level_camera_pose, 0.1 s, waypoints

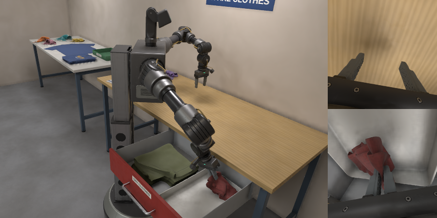R 304 888 1021, 45 89 -8, -57 36 74, 8. L 306 660 1787, 0 100 0, -80 0 -60, 76. Base. Camera 968, 2 44 90, 100 -4 0
R576722505545589492443536574008 L577665697500600500420500440076 B500500500

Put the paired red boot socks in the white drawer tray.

R573726510546588492443537574005 L576665697500600500420500440077
